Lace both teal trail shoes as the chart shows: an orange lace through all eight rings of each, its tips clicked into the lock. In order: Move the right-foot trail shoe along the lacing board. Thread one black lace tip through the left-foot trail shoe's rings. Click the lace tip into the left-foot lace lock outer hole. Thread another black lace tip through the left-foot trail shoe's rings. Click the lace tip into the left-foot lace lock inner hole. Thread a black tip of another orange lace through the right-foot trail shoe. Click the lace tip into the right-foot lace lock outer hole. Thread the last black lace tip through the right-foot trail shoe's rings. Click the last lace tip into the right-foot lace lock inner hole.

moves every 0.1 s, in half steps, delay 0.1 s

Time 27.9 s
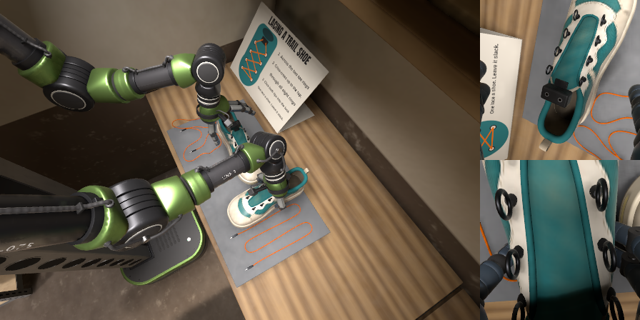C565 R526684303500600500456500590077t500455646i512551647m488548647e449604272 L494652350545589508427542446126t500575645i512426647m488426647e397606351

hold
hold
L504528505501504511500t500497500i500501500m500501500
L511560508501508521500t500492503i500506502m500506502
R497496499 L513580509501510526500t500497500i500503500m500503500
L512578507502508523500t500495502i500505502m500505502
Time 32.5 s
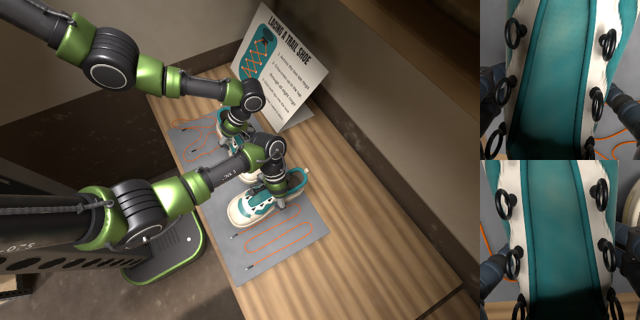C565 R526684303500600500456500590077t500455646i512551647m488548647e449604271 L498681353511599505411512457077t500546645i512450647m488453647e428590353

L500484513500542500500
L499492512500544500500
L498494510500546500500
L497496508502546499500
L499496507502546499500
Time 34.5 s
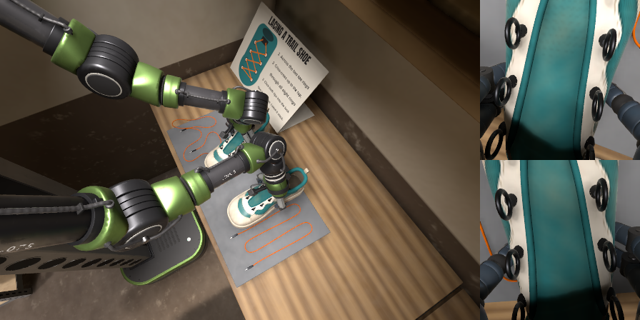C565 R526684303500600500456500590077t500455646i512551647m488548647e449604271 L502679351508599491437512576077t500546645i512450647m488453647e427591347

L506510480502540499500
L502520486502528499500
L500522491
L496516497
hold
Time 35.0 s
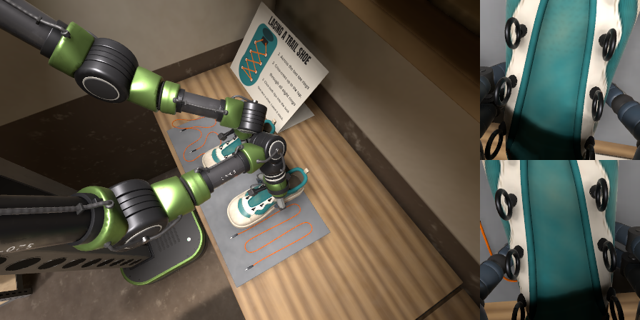C565 R526684303500600500456500590077t500455646i512551647m488548647e449604271 L503682348506599490455512589077t500546645i512450647m488453647e428590345

hold
L498496501
hold
hold
hold
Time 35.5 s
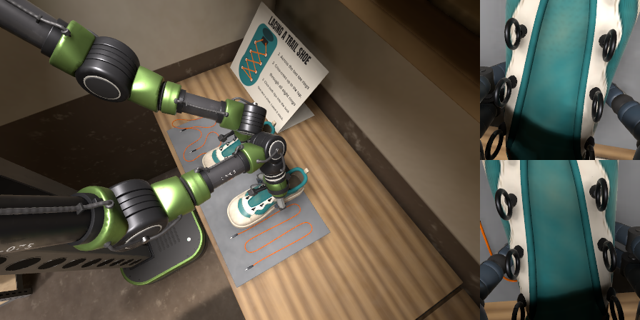C565 R526684303500600500456500590077t500455646i512551647m488548647e449604271 L503684348506599490455512589077t500546645i512450647m488453647e429589345

R498498501t500519498i500483500m500483499 L496498502498502501500t500481498i500516499m500517499
Rt500506500i500494500m500494500 Lt500493500i500505500m500506500
Rt500499500i500501500m500501500 Lt500501500i500499500m500499500
Rt500498500i500502500m500502500 L496496500500500500500t500502500i500498500m500498500
Rt500497500i500503500m500503500 Lt500503500i500497500m500497500
Rt500496500i500504500m500504500 Lt500504500i500496500m500496500
Rt500485500i500511500m500511500 Lt500514500i500489500m500489500
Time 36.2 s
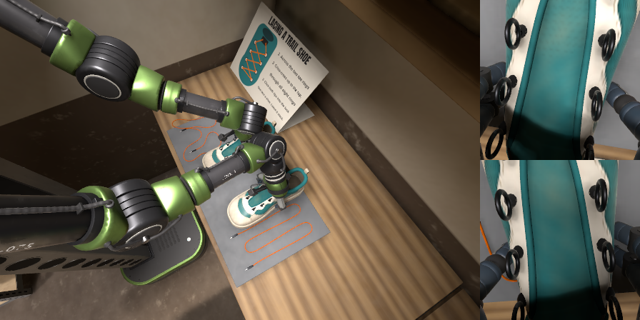C565 R526684303500600500456500590083t500452646i512553647m488551647e449604272 L503684348505599489456512589083t500549645i512447647m488450647e430589345

Rt500481500i500519500m500518500 Lt500518500i500482500m500485500
Rt500478500i500513501m500516501 Lt500521500i500483500m500480500
Ri500509500m500510500
Ri500504499m500507499 Lt500508500i500496500
Ri500503499m500504499
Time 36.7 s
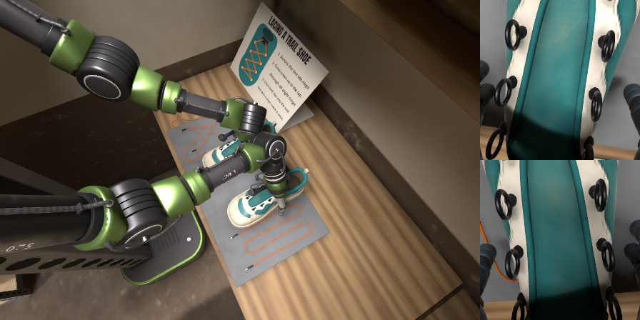C565 R526684303500600500456500590126t500427646i512571647m488570647e449604272 L503684348505599489456512589126t500572646i512427647m488428647e430589345

Rt500499500
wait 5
R497496499
R497490499 L496490502
R497482499 L496482502
R498476501 L495476503
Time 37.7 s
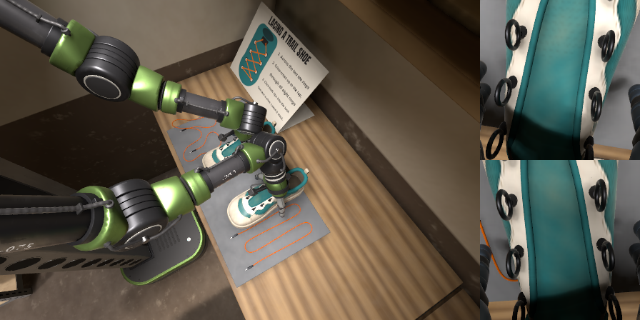C565 R526683303500600500456500590126t500425646i512574646m488574646e449604271 L503683348505599489456512589126t500575646i512426647m488426647e429589345

R496470502 L495472503
R496458502 L494460505500500496500
R496444500 L495444507500502491500
R497430499499498498500 L493430508502502490500
R497420499 L491420509501502493500
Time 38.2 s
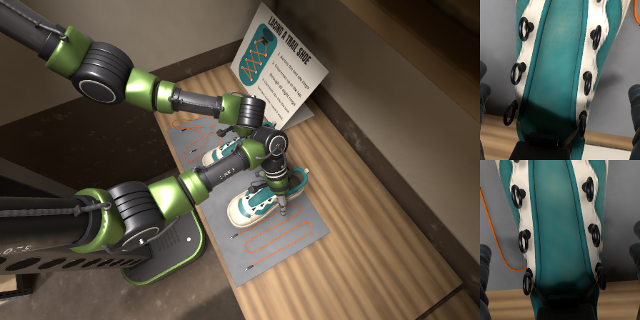C565 R526675303500600500456500590126t500425646i512574646m488574646e447605270 L503675349508599489456513589126t500575646i512426647m488426647e421595346

R497414499 L491414509
R497412499 L494412510
R497412499501502502500 L494412510499500503500
R498416501 L495416509
R498440501 L495440507
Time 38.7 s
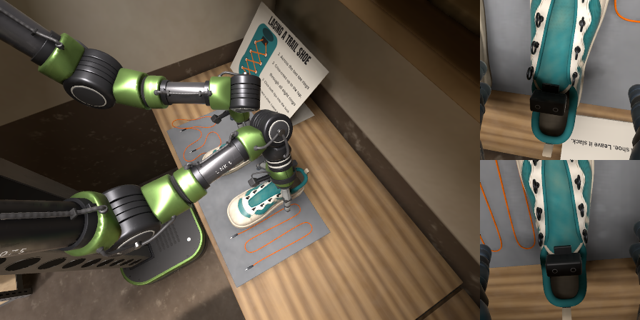C565 R526659303501600500455500589126t500425646i512574646m488574646e446605269 L501659351510599489457514589126t500575646i512426647m488426647e417598347

R497468499 L495470503499500503500
R497490499
L497498499
hold
hold
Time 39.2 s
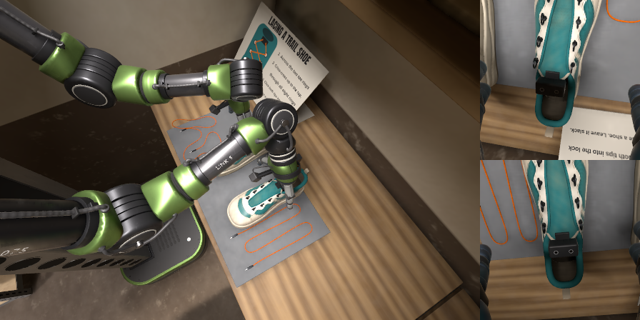C565 R526651303500600501456500590126t500425646i512574646m488574646e446605270 L501651351509599489457514589126t500575646i512426647m488426647e417597347

L498498501
hold
L501498502
hold
hold
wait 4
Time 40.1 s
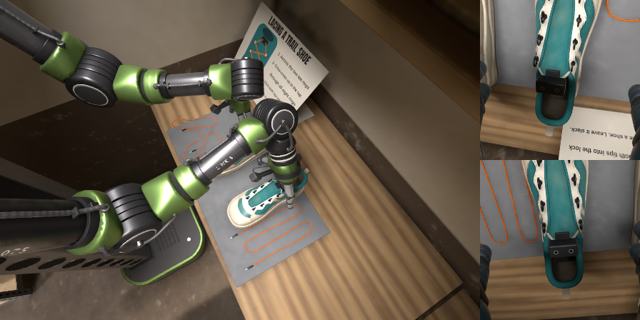C565 R526651303500600501456500590126t500425646i512574646m488574646e446605270 L501651352509599489457514589126t500575646i512426647m488426647e418597347

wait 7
Lt500500498i500502499m500502499
Lt500492502i500515504m500515504
Lt500484504i500518505m500518505
Lt500481505i500518504m500518504
Lt500484503i500518503m500518503
Lt500488501i500518502m500518502
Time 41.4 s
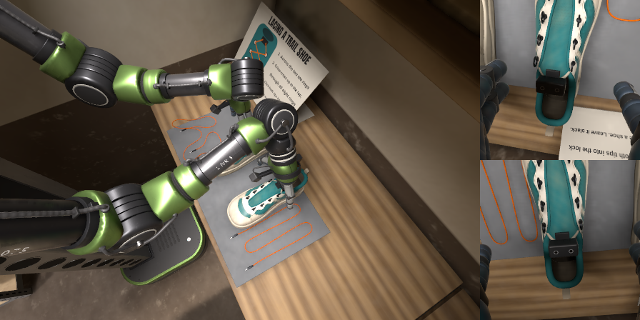C565 R526651303500600501456500590126t500425646i512574646m488574646e446605270 L501651352509599489457514589096t500559649i512445651m488445651e418597347

Lt500490500i500518501m500518501
Lt500491499i500518500m500518500
Lt500492498i500515499m500518499
Lt500492498i500511498m500517498
Lt500492498i500507498m500517497
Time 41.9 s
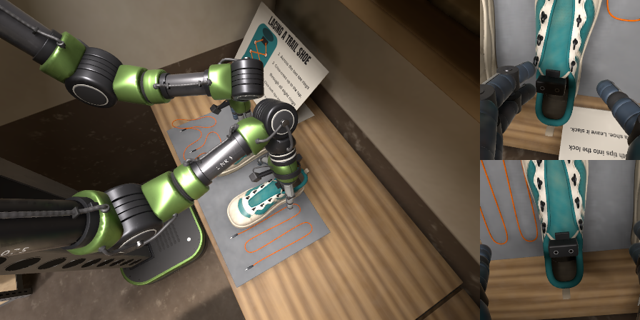C565 R526651303500600501456500590126t500425646i512574646m488574646e446605270 L501651352509599489457514589055t500543649i512470652m488472652e418597347

Lt500492497i500506498m500517496
Li500505498m500516495
R495498503500498500500t500504500i500495500m500495500 L496500502499498498500i500505497m500516494
R483502510501488502500t500512500i500487500m500488500 L492500506494490492500i500504497m500516493
R468508522504476503500i500488500m500488500 L486500511486478485500i500504498m500515492
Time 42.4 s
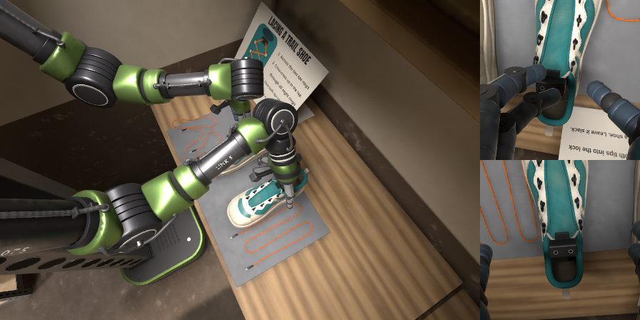C565 R525651303500600501455500589126t500427646i512571647m488570647e446605270 L501651352509599489456514589029t500534645i512479648m488496646e418597347

R458512529504466503500t500510499i500489500m500489500 L481500516481470478500i500502499m500514492
R453512531504462503500t500510499i500489500m500489500 L479502517478466477500m500512492
R453512531504462503500t500511500i500488500m500489500 L480502518477464480500m500509493
R453514531504462505500t500512500i500488500m500489500 L482502518476464483500m500506494
R456514532504462505500t500512499i500488497m500489497 L482502518477462484500m500503495
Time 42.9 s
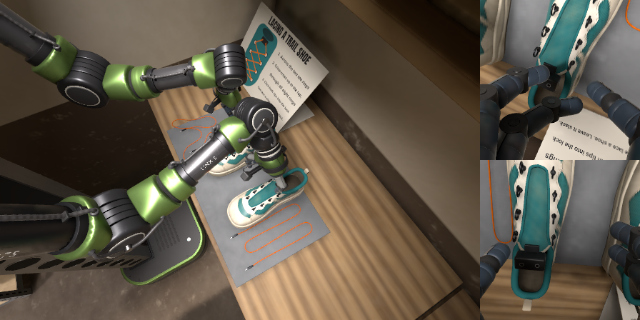C565 R517654309497600503435496576089t500445646i512551647m488552647e440607268 L499652355527594479441533574019t500534645i512482647m488515634e409602351

R456514532504462505500t500511495i500488492m500488493 L482502518476462487500m500502495
R456512532504462503500t500512489i500487486m500487487 L481504516477462489500m500502495
R455512531504464503500t500513485i500488487m500488487 L482502518475462490500m500502495
R452512530504464503500t500512489i500490492m500489491 L481502516476462492500m500502495
R449512529502464504500t500511494i500490497m500490496 L481502516476460492500m500502495
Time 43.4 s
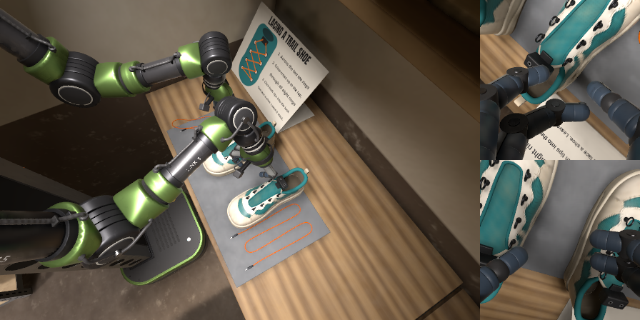C565 R507657317493600504415492552046t500467632i512530632m488530632e433609264 L495652359544586473427551545016t500534645i512482647m488519625e399606354

R448510530502462504500t500510498i500490499m500491499 L483502515475460494500m500502495
R446508530502462504500t500512499i500488499m500488499 L483502515476460496500m500502495
R446510530501462502500t500503499i500498499m500498499 L484502517474462497500m500502495
R446508530503462501500t500507497i500495498m500494498 L482502518475462499500m500501495
R445510529503462501500t500505500i500496500m500496500 L483502515473462500500m500501495
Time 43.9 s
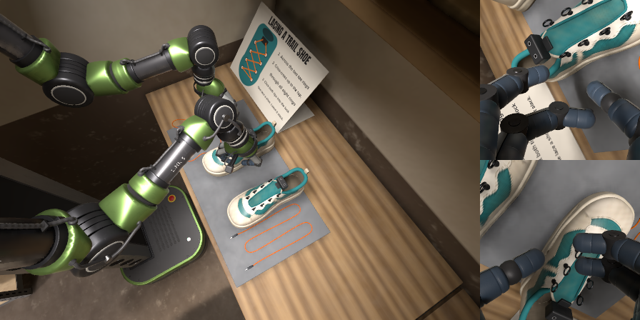C565 R496660323491600502404490527024t500479629i512519630m488520630e428609261 L492653362554579472420559512015t500534645i512482647m488522618e392607356

R445510529503462501500t500506498i500495499m500495499 L483502515474462501500m500501495
R444510531501462502500t500501502i500498501m500498501 L483502515474462501500m500500495
R444510531501462502500t500503499i500498499m500498499 L483502515475462503500m500500495
R444508531501462502500t500507497i500495498m500494498 L485502516473462504500m500500495
R444510531501462502500t500501500i500499500m500499500 L485502514471462505500m500500495
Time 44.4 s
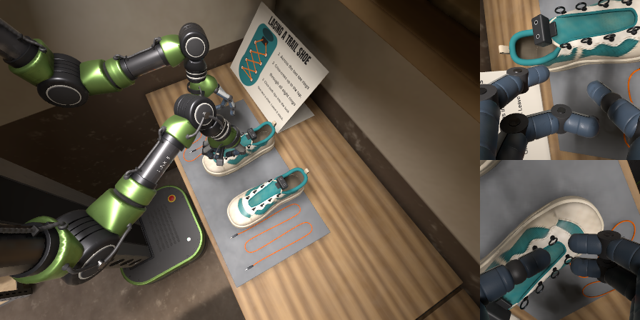C565 R485662329490599500401490501014t500484628i512515630m488515630e425610258 L489653365560575474420557481015t500534645i512482647m488523610e388608356

R444510531503462501500t500498502i500501501m500501501 L483502515471464505500m500500495
R444510531503462501500 L483502515472464507500m500500495
R444510531503462501500i500502501 L485500514472464507500m500500495
R445510533502464499500 L485500514471464509500m500500495
R444512536502464499500 L485502514471466509500m500499495
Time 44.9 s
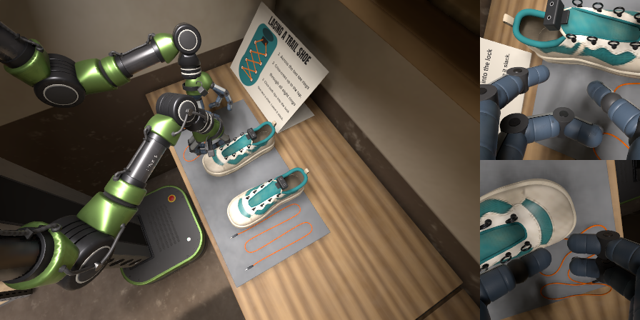C565 R472664337490599498405489471014t500484630i512515630m488515630e423610256 L486654369564573475429545446015t500534645i512482647m488523602e384609357

R444512536502462499500 L485502514471466509500m500499496
R444512536502462499500 L485502514469466510500m500499497
R442512537502462499500 L485500514469466510500
R443512539504462498500 L485500516470468512500
R447512541504462498500 L486500513468468513500
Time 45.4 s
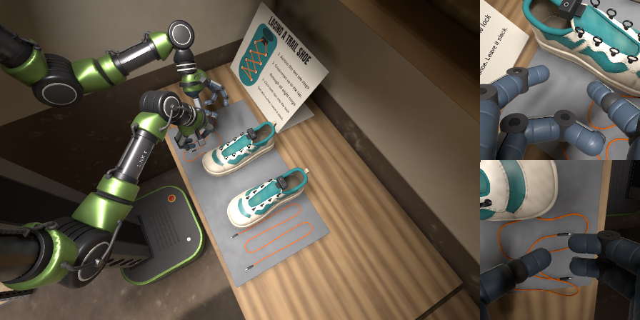C565 R460667345492600496417491445014t500484630i512515630m488515630e422610256 L483654373565572475443524422015t500534645i512482647m488522597e382609357

R450514544504462498500 L486502513468470513500
R453516549504462498500 L486502513467470514500
R454520553504462498500 L485502516467470514500
R455520555504464498500 L485500516467470514500
R454520556505464497500 L485500516467472514500
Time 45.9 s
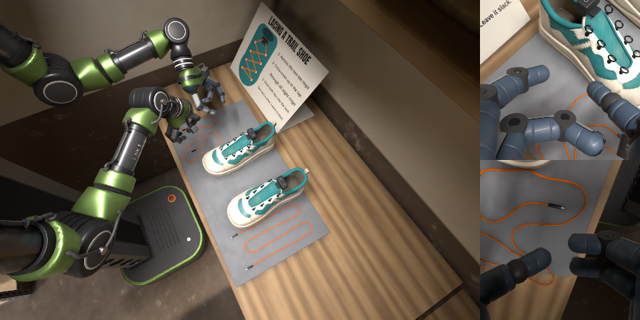C565 R451671355494600495433493426014t500484630i512515630m488515630e423610259 L481655375563573473459501409015t500534645i512482647m488521597e381609358

R454520556505464497500 L486500513465474515500
R452520557505462496500 L486500513465474515500
R452520557505462496500 L486500513465474515500
R450522557505462496500 L486502513463476516500
R449520556505464497500 L488502512465478515500
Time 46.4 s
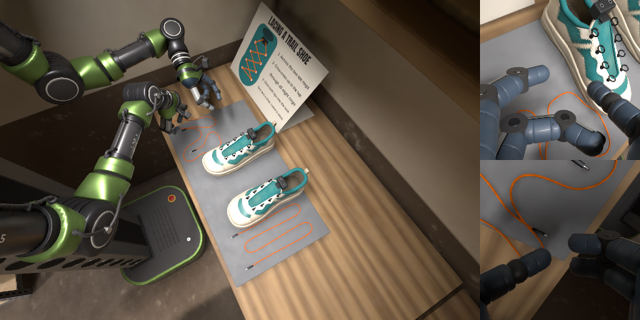C565 R442675367498600497456497410014t500484630i512515630m488515630e423609267 L478655379561572466479473406015t500534645i512482647m488521597e381609359

R464514540505476497500 L491500509477484511500
R481506520 L495500503487492506500
hold
hold
hold
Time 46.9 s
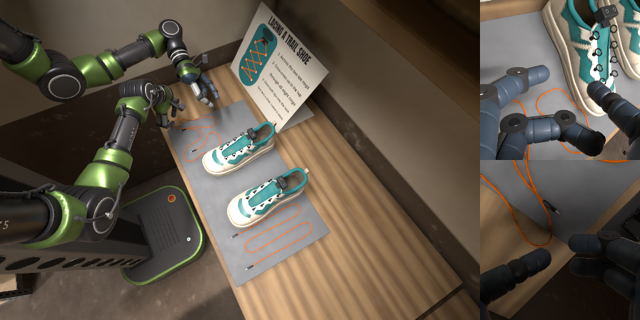C565 R436678374500600499468499405014t500484630i512515630m488515630e423608273 L476656380560570461489459409015t500534645i512482647m488521597e382609361

hold
hold
hold
L500500496
hold
hold
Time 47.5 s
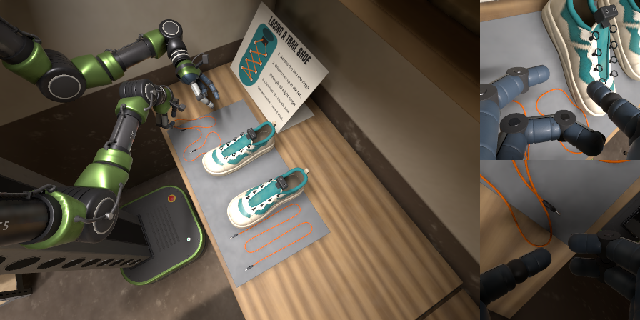C565 R436678374500600500468500405014t500484630i512515630m488515630e423608272 L477656380560570461489459409015t500534645i512482647m488521597e382609361

hold
hold
R499504498 L498502496
R499516498e501516502 L499516498e500518500
R499536498e501536502 L499534498e500536500
R498552496e500552500 L499552498e500552500
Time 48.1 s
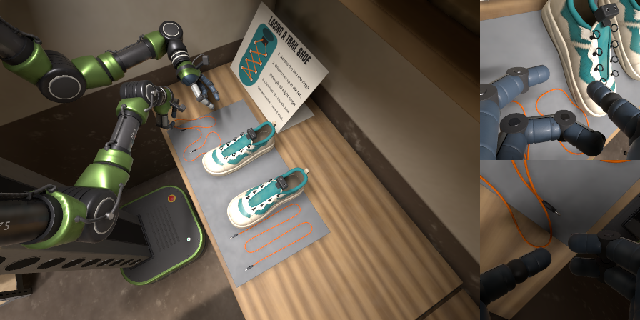C565 R436680374500600500468500405014t500484630i512515630m488515630e423610273 L476658380560570461489459409015t500534645i512482647m488521597e382611361

R499556498e500556500 L499556498e500556500
R499550498e500554500 L499550498e500554500
R499536498e500542500 L499536498e500542500
hold
L498504496
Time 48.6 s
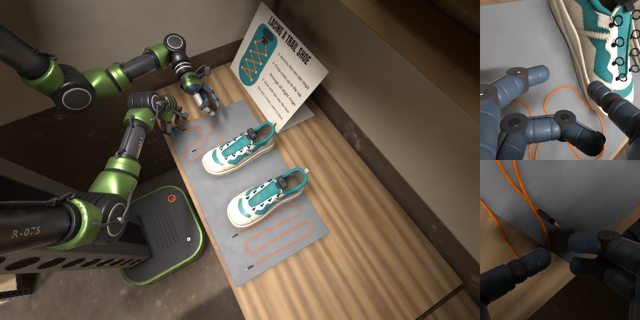C565 R436690374500600500468500405014t500484630i512515630m488515630e423619273 L477668380560570461489459409015t500534645i512482647m488521597e382620361

hold
hold
hold
R507508497
R513518496
R515526495500502500500
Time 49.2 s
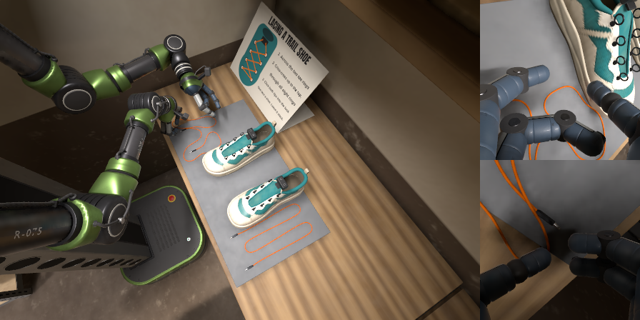C565 R436690374500600500468500405014t500484630i512515630m488515630e423620273 L476668380560570461489459409015t500534645i512482647m488521597e382621361

R513526496
R510522497
R505520497
R501516497
R499514498
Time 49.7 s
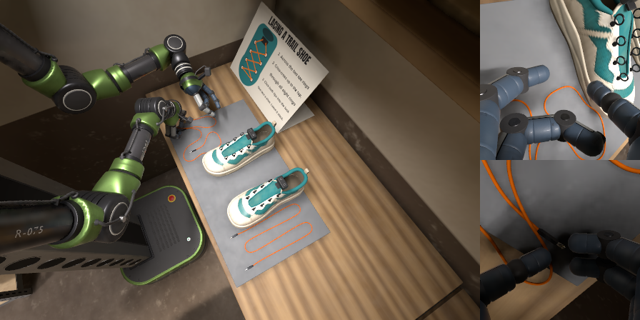C565 R439695374500600499467499406014t500484630i512515630m488515630e424620274 L476668380560570461489459409015t500534645i512482647m488521597e382621361

R499510498
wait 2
R498502496
Rt500498501
hold
R498504492501502502500
R497504490t500498502
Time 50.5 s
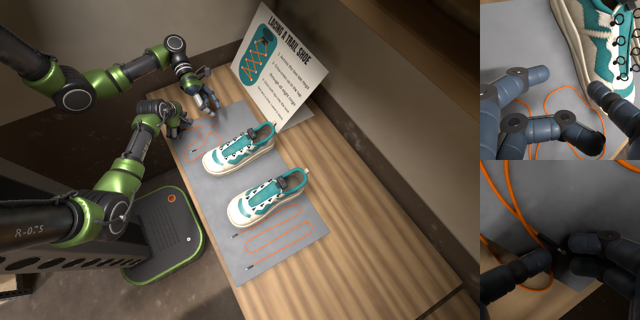C565 R439697374500600500467500406014t500484629i512515630m488515630e424620274 L476668380560570461489459409015t500534645i512482647m488521597e382621361

R499504489
R499506489
R499506489
hold
hold
R501506493t500495501i500505500m500505500
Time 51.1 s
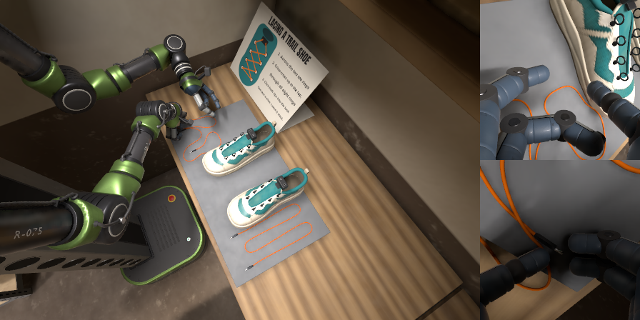C565 R439697373500600501466501406015t500483630i512515630m488515630e423620273 L476668380560570461489459409015t500534645i512482647m488521597e382621361

R502508495497502499500t500488501i500510500m500510500
R503506496t500487501
R503506501t500487501
R502504504t500489501
R502504504t500492502
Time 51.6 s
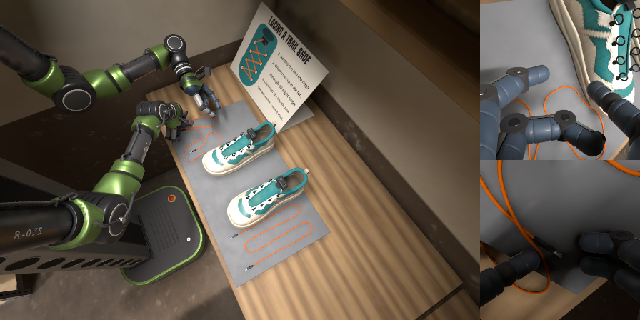C565 R439698373500600500466500406035t500473628i512525630m488525630e424620274 L476668380560570461489459409015t500534645i512482647m488521597e382621361

hold
Rt500499501i500499500m500499500
R500502500t500504500i500496499m500497499
Rt500507498i500494498m500495498
Rt500507498m500495498
Rt500500502i500503501m500503501
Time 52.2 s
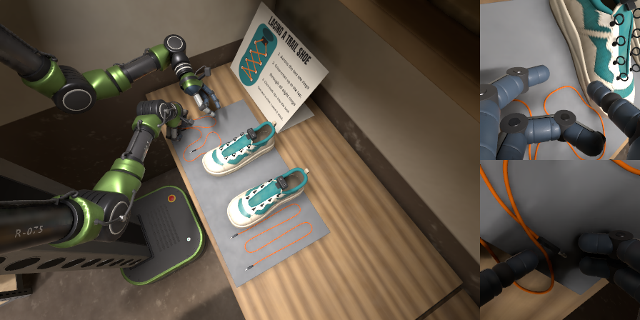C565 R440698374500600500466500406029t500476627i512521629m488522629e424620274 L477668380560570461489459409015t500534645i512482647m488521597e382621361

Rt500496504
Rt500495504
Rt500494504
Rt500501502i500496500m500496500
R500498500t500504501i500495500
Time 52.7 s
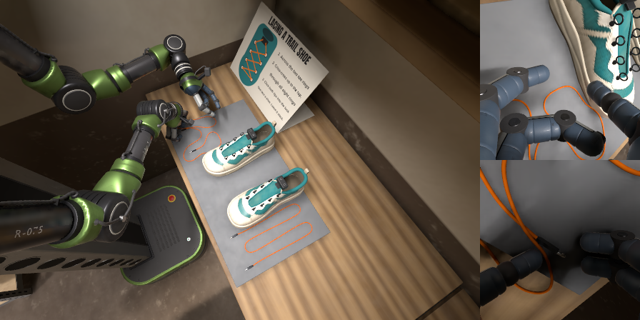C565 R440698373500600500466500406031t500476629i512525630m488525630e424620274 L476668380560570461489459409015t500534645i512482647m488521597e382621361

R500492500i500495500m500495500
R498488496t500505500i500495500m500495500
R498486496500504504500t500505500i500495500m500495500
R498488496503516512500t500501500i500499500m500498500
R500494496505528520500t500504498i500498499m500498499
